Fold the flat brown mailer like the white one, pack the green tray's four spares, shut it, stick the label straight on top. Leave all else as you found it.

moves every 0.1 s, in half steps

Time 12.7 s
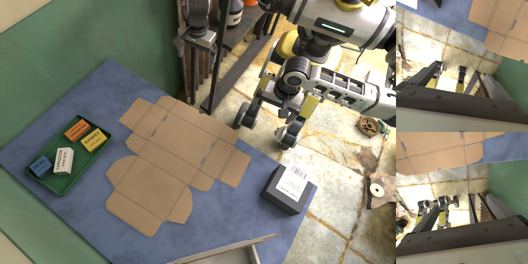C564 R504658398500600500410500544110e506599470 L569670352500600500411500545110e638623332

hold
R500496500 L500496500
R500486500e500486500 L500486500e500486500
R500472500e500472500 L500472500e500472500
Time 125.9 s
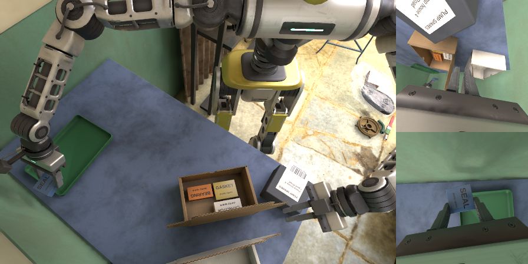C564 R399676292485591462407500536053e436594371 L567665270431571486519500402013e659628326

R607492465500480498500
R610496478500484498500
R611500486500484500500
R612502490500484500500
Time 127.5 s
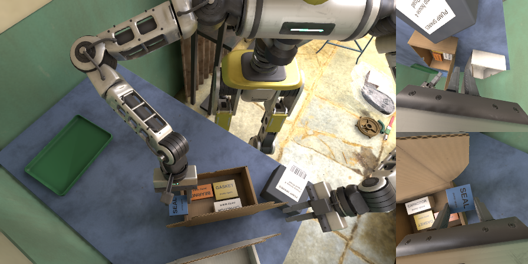C564 R493676280504591459401500490053e443609351 L567665270431571486519500402013e659628326

R588500493500488500500
R559500495500492498500
R533500496
R512500500500498500500
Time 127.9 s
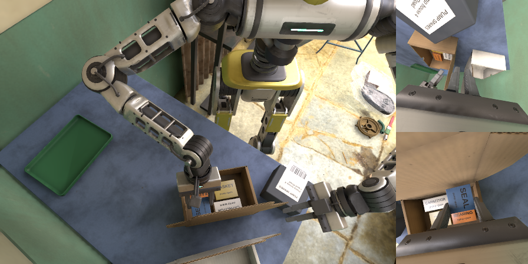C564 R510676278507591460402500482053e449615343 L567665270431571486519500402013e659628326

hold
R500500500
hold
R500504500
R500524502
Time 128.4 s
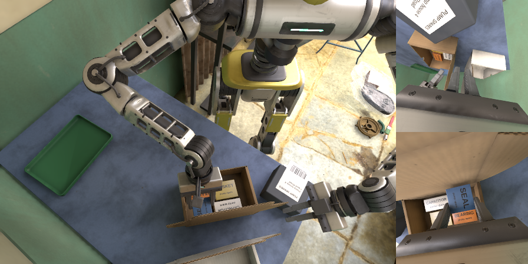C564 R510676278507591460402500482053e449615343 L567665270431571486519500402013e659628326

R499550504
R498570504
R498578502
R500566500
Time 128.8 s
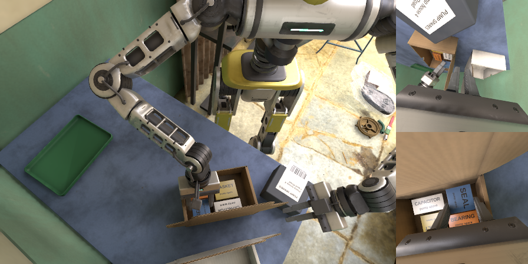C564 R510690279507591460402500482053e451620343 L567665270431571486519500402013e659628326

R500546500e508512497
R500522500
R500506500498500500509
R500502500
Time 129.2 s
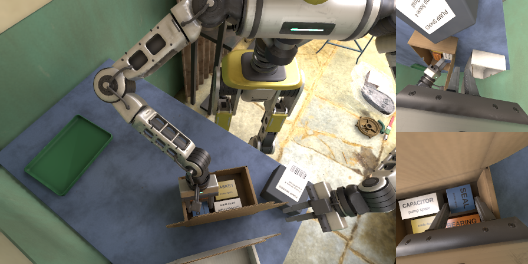C564 R510696278508591460402500481062e453622343 L567665270431571486519500402013e659628326

hold
hold
hold
R498462500
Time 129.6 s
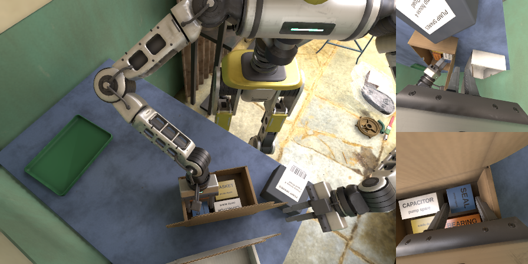C564 R510696278508591459402500482062e453622343 L567665270431571486519500402013e659628326

R498422500
R500404500
R500410500500496498500
R490424497499478496500
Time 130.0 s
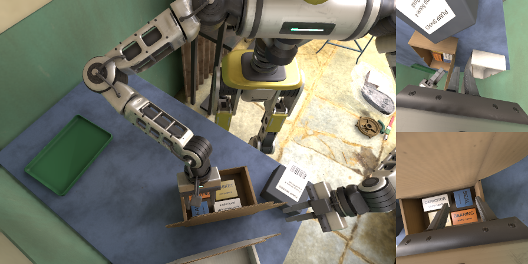C564 R510676278510591459402501479062e449615344 L567665270431571486519500402013e659628326

R481440494495458491478
R475446493491446489500
R473448493492444487500
R475448493492444487500
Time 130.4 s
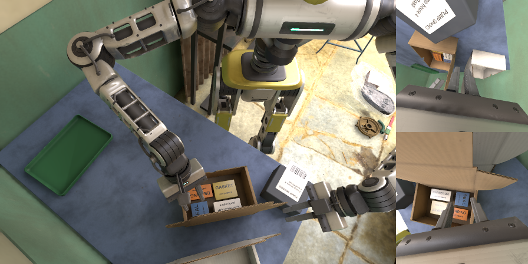C564 R504664277532587463418506443040e442605352 L567665270431571486519500402013e659628326

R474448495491444489500
R474448497491444489500
R474448497491444489500
R474448497492444487500
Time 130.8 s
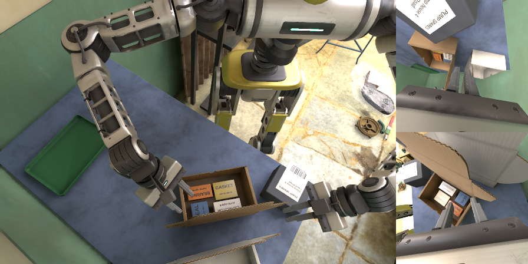C564 R499655276550582473443507418040e440601356 L567665270431571486519500402013e659628326

R474448497492444487500
R476454497491444489500
R478460495491444489500
R483470492491444489500e523508448
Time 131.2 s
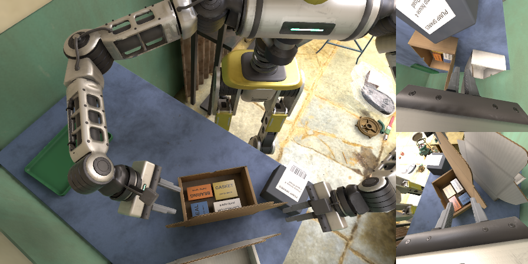C564 R493643275566575495487504401040e442602350 L567665270431571486519500402013e659628326

R488480486491446489500
R494500467493456491500
R500520450497470494500
R508530451498482498500
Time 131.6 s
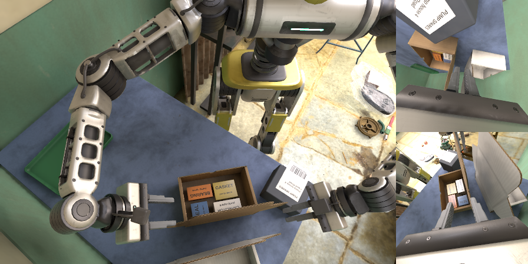C564 R492644267570570512516500401040e451605335 L567665270431571486519500402013e659628326

R513530463498492500500
R508520483
R503508494
hold
hold
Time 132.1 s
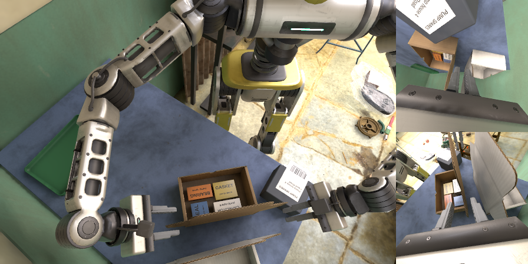C564 R494648264570571513518500402040e456607329 L567665270431571486519500402013e659628326

R518522500500498500484 L496500501
R538544501 L494500503
R552556505
R553554509
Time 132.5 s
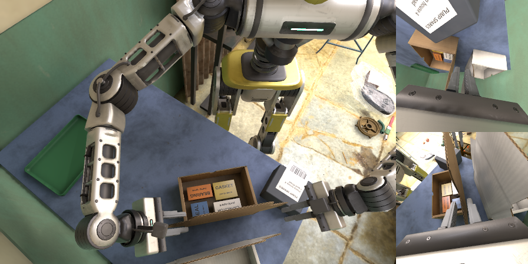C564 R500655264570571513519500402024e458611329 L567665270431571486519500402013e659628326

R539538509
R522520505
R506508501e498496498
hold
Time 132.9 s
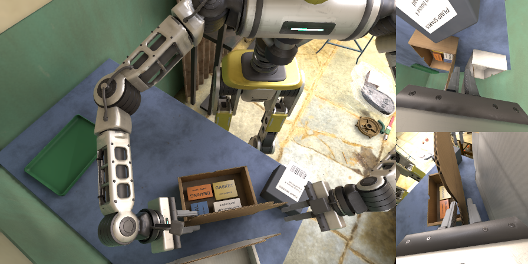C564 R506661266570571513519500402024e458613329 L567665270431571486519500402013e659628326

L500500500
R500500500500500500476
hold
hold
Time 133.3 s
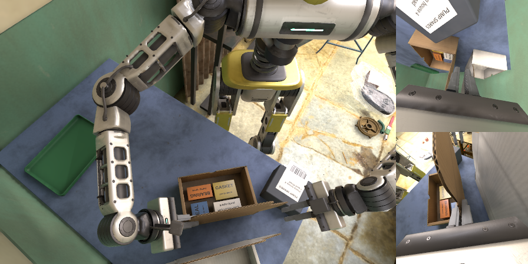C564 R506661265570571513519500402003e458613329 L567665270431571486519500402013e659628326

hold
L500500498502500500540
L499500496502500500540
L495500495500500500540
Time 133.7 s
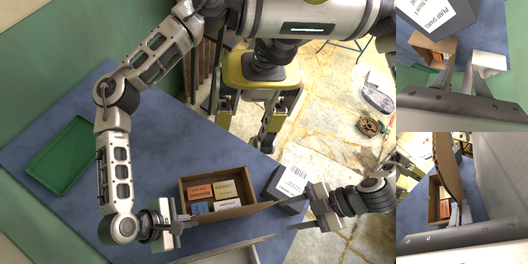C564 R506661266570571514519500402002e458613329 L567665270431571487519500402053e659628325

L487498510500500500518
L477494523
R502500498 L466490528
L459484525
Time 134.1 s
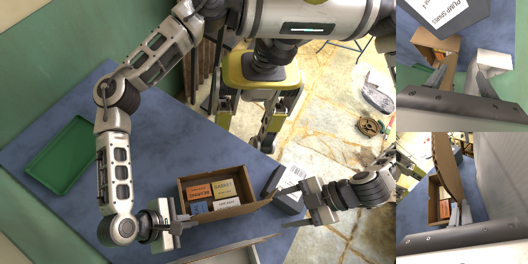C564 R506661266569570514520500402002e459613329 L562664274431571487519500402070e658628325

L456480517
L455478508
L452480500
L452482494
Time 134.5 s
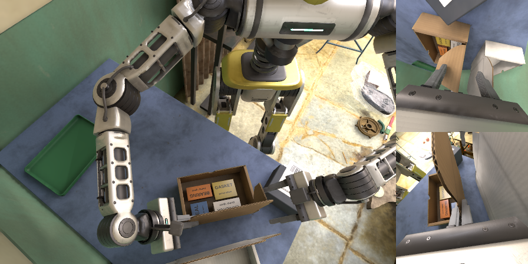C564 R506661265570571514519500402002e459613329 L552660275431571487519500402070e652628321

L459484491
L469490492
L482494496
hold
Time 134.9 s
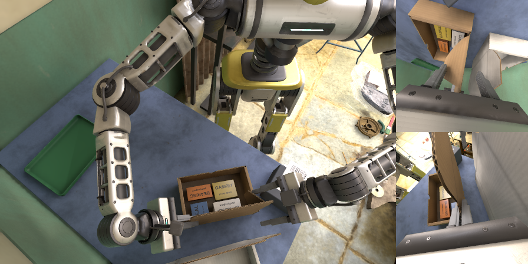C564 R506661265570571514519500402002e458613329 L547658274431571487519500402070e646628318

hold
L500500500500498502460
L498500498500498500460
L498500498500500500460
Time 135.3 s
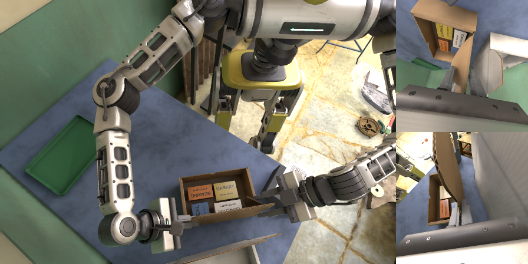C564 R506661265570571513518500402002e458613329 L546658274431571487519500402030e646628318

L501500496498500500467
hold
hold
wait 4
R498500502
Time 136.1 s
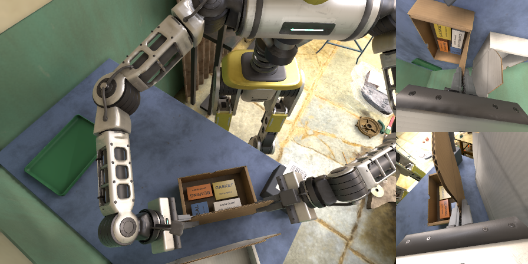C564 R506661265570571514520500402002e458613329 L546658274431571487518500402005e646628318

hold
hold
hold
R498500500500500500538
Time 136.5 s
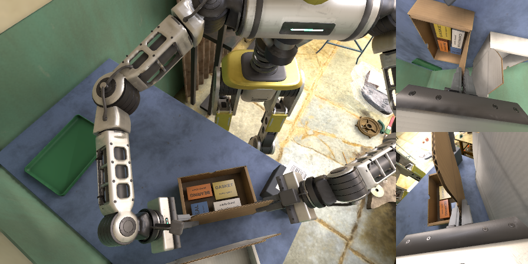C564 R506661266570571513519499402002e458613329 L546658274431571487518500402004e646628318

hold
hold
R500498500
R498496500
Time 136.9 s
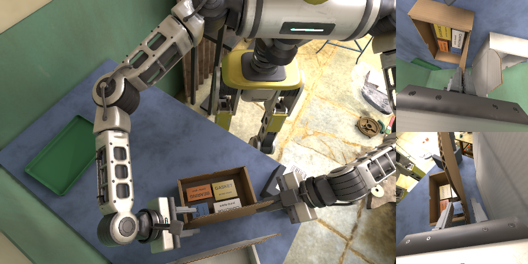C564 R506661266570571513519500402040e458613329 L546658274431571486519500402004e646628318

R496494498
R476500495
R446512493
R426520493
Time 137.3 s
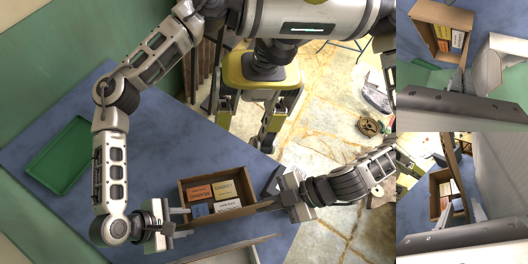C564 R502661265570571513519499402040e458613329 L546658274431571486519500402004e646628318

R422522494
R435518504
R460510515
R481504526
